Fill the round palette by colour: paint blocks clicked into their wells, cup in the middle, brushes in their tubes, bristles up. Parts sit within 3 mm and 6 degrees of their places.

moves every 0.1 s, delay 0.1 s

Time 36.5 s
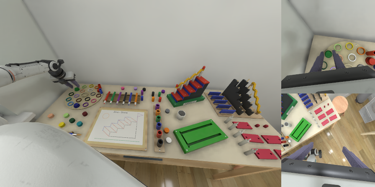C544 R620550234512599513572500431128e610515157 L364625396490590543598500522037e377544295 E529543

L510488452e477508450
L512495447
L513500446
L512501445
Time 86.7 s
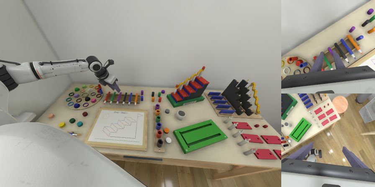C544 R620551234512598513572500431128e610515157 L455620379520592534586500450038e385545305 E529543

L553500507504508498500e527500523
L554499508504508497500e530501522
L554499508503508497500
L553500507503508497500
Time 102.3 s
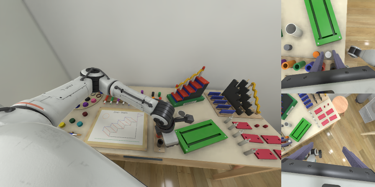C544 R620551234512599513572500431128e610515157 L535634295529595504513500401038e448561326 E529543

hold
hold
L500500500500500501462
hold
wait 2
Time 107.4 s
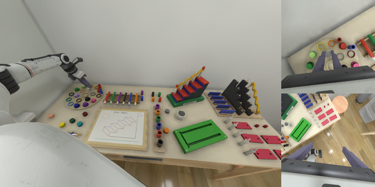C544 R620551234512599513572500431128e610515157 L392626396513596526589500455026e385547304 E529543

L501513500
L500515500
L500514499
L501519499
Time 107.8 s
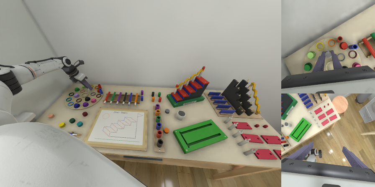C544 R620551234512599513572500431128e610515157 L392631396513596526589500455026e386549305 E529543

L501524498
L501526497
L501524497
L501511498
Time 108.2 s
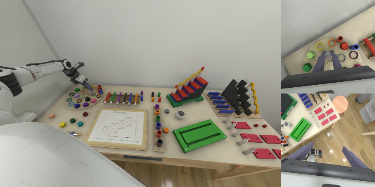C544 R620551234512598513572501431128e609516158 L392632398514595530590501456026e385550306 E529543

L500499499
R499499502 L500497499
hold
L500496500
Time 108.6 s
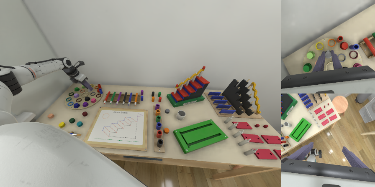C544 R620551234512599512572500431128e610515157 L392632396513596527589501455026e386549305 E529543

hold
hold
L500498499
L500500499
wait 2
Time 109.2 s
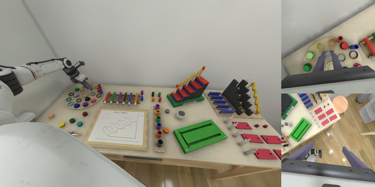C544 R620551234512599513572500431128e610515157 L392632396513596527589500455026e386550305 E529543

L500501499499500500511
hold
hold
hold
L500499500
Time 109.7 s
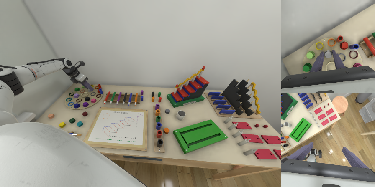C544 R620551234512598513572500431128e610515157 L392632396513596526589500455037e386550305 E529543

L500492500
L501483500
L506472497500498500500
L513466492500496499500
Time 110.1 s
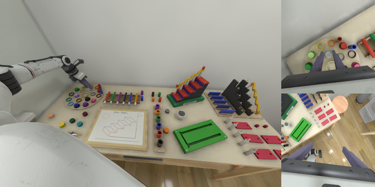C544 R620551234512599513572500431128e610515157 L393627396513596526589500455037e385549305 E529543

L525470484500494500500
L537480477500493500500
L544489473500492500500
L545496471499491499500
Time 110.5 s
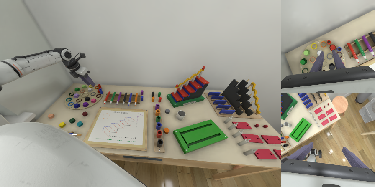C544 R620551234512599513572500431128e610515157 L405615388510595528593501464037e379545298 E529543

L546499471499490499500
L546500472499489499500
L546501472499488499500
L546501472499488500500
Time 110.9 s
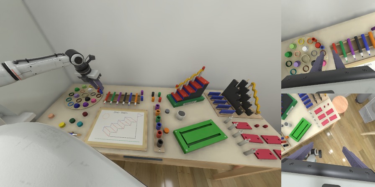C544 R620551234512599512572500431128e610515157 L426615375506596529598500479037e377544295 E529543

L546501472499488500500
Re500500501 L545501472500487499500e514500517
L545500471500487499500
L545499472500487499500
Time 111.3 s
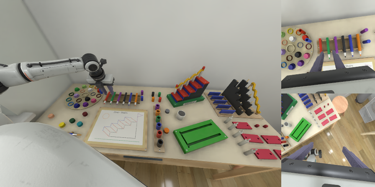C544 R620551234512599512572500431128e610515157 L446615363500595530600500498037e382545301 E529543

L545501472499487500500
L545501472499486500500
L545500472499486499500
L546500472499487499500e545502528
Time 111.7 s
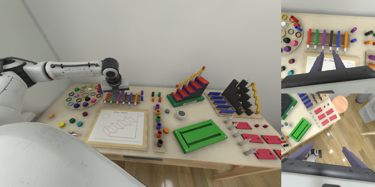C544 R620551234512599512572500431128e610515157 L466615350494595529598500519037e394547313 E529543

L546500472500487500500
L545500472500487500500
L545500472500487499500
L545500472500487499500
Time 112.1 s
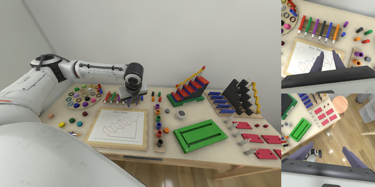C544 R620550234512599512572500431128e610515157 L486614338489595527593500538037e416548325 E529543

L546501471499488500500e557502509
L546501471499489500500e560492504
L546500472500489499500e556491500
L546500472500490499500e555493495
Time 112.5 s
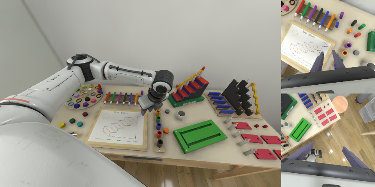C544 R620551234512598512572500431128e610516157 L507615325484596525584501554037e442549329 E529543

L546501472500491500500e556491490
L545503473500492499500e552496486
L537509477500494499500e540505486
L527513483500496499500
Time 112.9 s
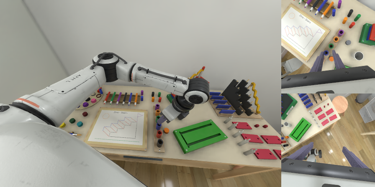C544 R620551234512599513572500431128e610516157 L527616313480595522576500565037e467546324 E529543

L515513490500498499500
L506511496500499499500
hold
L501502500
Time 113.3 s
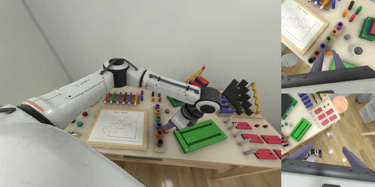C544 R620551234512599513572500431128e610515157 L532621309480596522573500568037e476549321 E529543

hold
hold
hold
L500508500
L500517500
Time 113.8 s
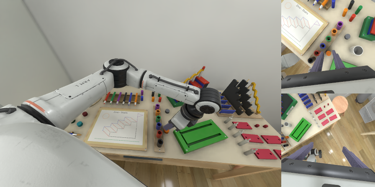C544 R620551234512599513572500431128e610515157 L533621309480596522573500568037e476550321 E529543

L500523500
L500524500
L500519500
L500512500
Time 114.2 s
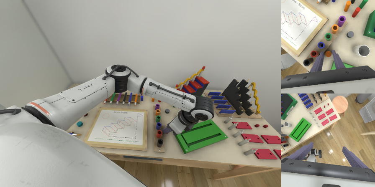C544 R620551234512598513572500431128e610515157 L532631309480596522573500568037e476555320 E529543

L500506500
hold
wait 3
L500500500500500500463
hold
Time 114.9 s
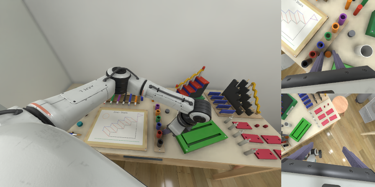C544 R620551234512599513572500431128e610515157 L532634309480596522574500568037e476556319 E529543

hold
hold
hold
hold
L500495500
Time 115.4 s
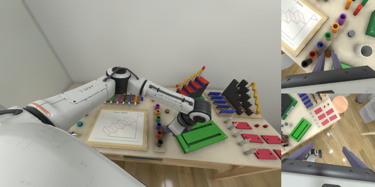C544 R620551234512599513572500431128e610515157 L532634309480596522573500568025e476556319 E529543

L500487500
L500476500e499484503
L498465501
L489462508
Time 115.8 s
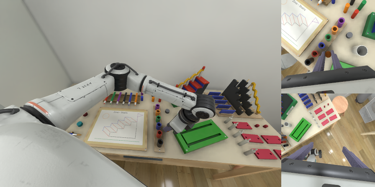C544 R620551234512599513572500431128e610515157 L532626309481596522574499568025e476553320 E529543

L475467518
L464477527
L458488531
L456495532e452493511
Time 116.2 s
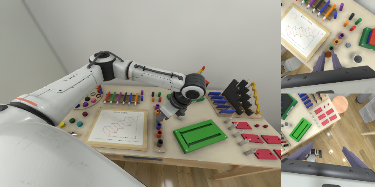C544 R620551234512599513572500431128e610515157 L520613318481596522574499568025e464546325 E529543

L455498532e452495507
L455500532e451496504
L455501533
L456500533
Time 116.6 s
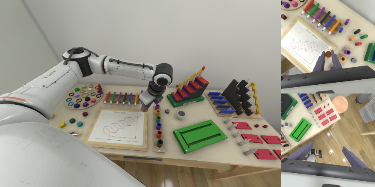C544 R620551234512598513572500431128e610516157 L500613333481596522574499568025e442543329 E529543

L456499533
L456500532
L456500532e460498490
L455500533e463496487
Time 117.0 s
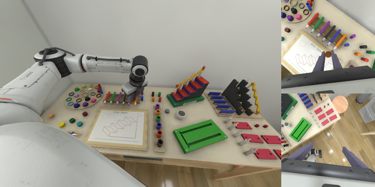C544 R620551234512599513572500431128e610515157 L481612347481596521574500568025e421543326 E529543

L455500533e465496486
L456500532
L456500532
L456500533
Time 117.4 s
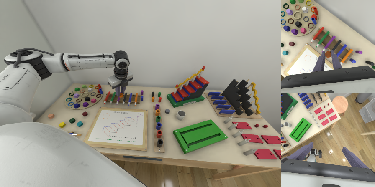C544 R620551234512598513572500431128e610516157 L461613362481596521574500568025e406542320 E529543

L456500533
L456500532
L455500532
L455499533
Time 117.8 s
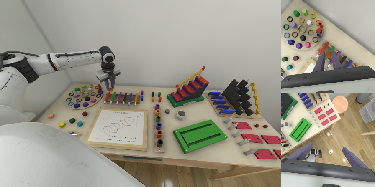C544 R620551234512598513572500431128e610516157 L441613376481596521574500568025e397543315 E529543

L456499533e494498497
L456500533e498498500
L456501533e502500502
L457505532e505501504
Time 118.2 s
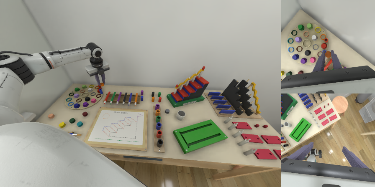C544 R620551234512598513572500431128e610516157 L421613391481596521573500568025e394543313 E529543

L458511531
L465518526
L477525519
L488525511
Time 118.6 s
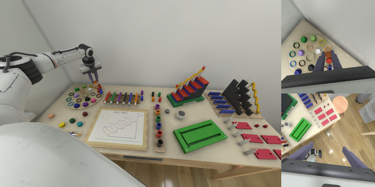C544 R620551234512598513572500431128e610516157 L403619403481596521573500568025e398545316 E529543

L496518504
L500510501
hold
hold
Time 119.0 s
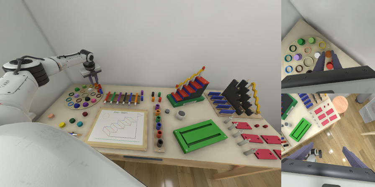C544 R620551234512598513572500431128e610516157 L401626405480596522574500568025e401548317 E529543

hold
hold
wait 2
L501507499
L501514499
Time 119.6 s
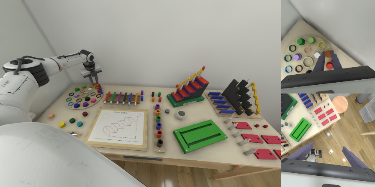C544 R620551234512599513572500431128e610516157 L401626405480596522574500568025e401548317 E529543

L501515500
L500514500
L500519499
L500524498
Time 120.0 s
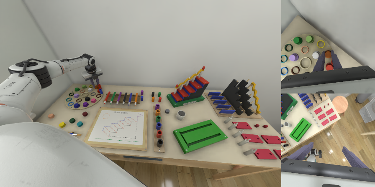C544 R620551234512598513572500431128e610516157 L402632405480596522573500568025e402551318 E529543

L500527497
L500524498
L500511499
L500499500
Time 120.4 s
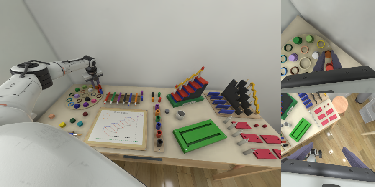C544 R620552234512598513572501431128e610516158 L401633406479595523573500568025e402552319 E529543

L500496500
hold
hold
hold
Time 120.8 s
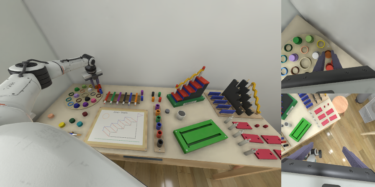C544 R620551234512599512572500431128e610515157 L402632404480596521574500568025e402551317 E529543

L501498500
L501500500
hold
hold
L500501500500500500512
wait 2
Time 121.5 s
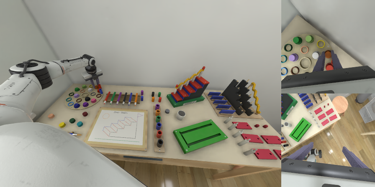C544 R620551234512598513572500431128e610516157 L402632405480596521574500568025e402551318 E529543

hold
L500499500
L500492500e499493500
L501483499
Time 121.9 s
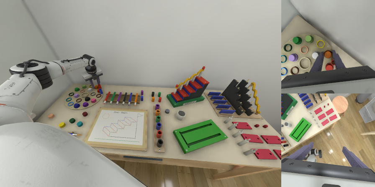C544 R620551234512599513572500431128e610516157 L402632405480596522574500568037e402551318 E529543

L503473496500501500500
L509467491500504500500
L520468481499506499500
L529475471499508499500
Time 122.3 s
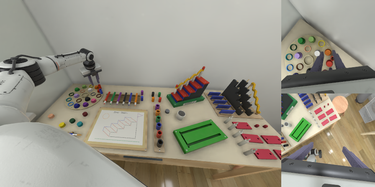C544 R620551234512599513572500431128e610516157 L404621403481596522575500566037e398546316 E529543

L534484466499509500500
L537491464499510500500
L539495463499511499500
L539498462498511499500
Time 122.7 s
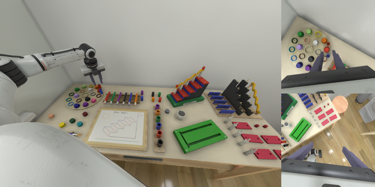C544 R620551234512599513572500431128e610516157 L418613389484596525584500555037e389544309 E529543

L539499462498512499500
Re500500501 L539498462498512500500e497496497
L539498462498511500500
L539497463498511499500
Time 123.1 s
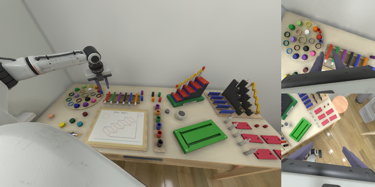C544 R620551234512599512572500431128e610515157 L435611372489596526592500539037e386543306 E529543

L539498462498510499500
L538498463498509499500
L533498468499507500500
L527498475499505500500
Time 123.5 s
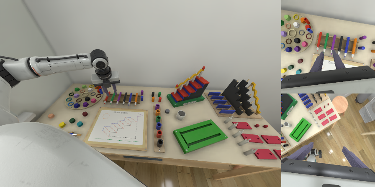C544 R620551234512599513572500431128e610516157 L452610356494596526597500525037e388543308 E529543

L517499483
L510500490499501499500
hold
L501500499
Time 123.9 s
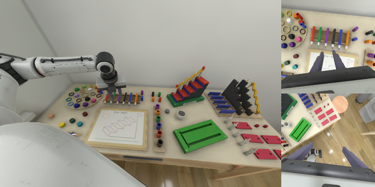C544 R620551234512599513572500431128e610516157 L461609348495597526598500520037e391543311 E529543

hold
hold
B500500505
B500500518
R500500501 B500500535
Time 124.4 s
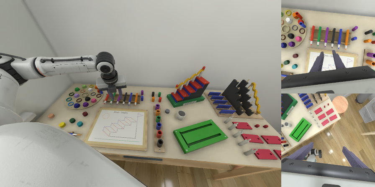C544 R620551234512598513572500431128e610516157 L461609347495597525598500520037e391543311 E529543

L499501500 B500500550
B500500559
R499500501 L499500500 B500500561
B500500555
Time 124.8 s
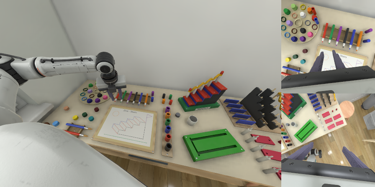C544 R620551234512599512572500431128e610515157 L461609347495597525598500520037e391543311 E529543

R500500500 B500500543
B500500527
R501500499 L501500500
R501500498 L502500500
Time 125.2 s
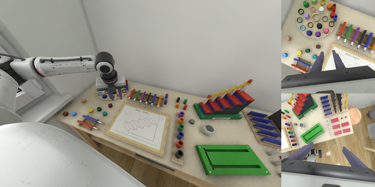C544 R620551234512599512572500431128e610515157 L461609347496597525598499520037e391543310 E529543

hold
R500500500
hold
hold
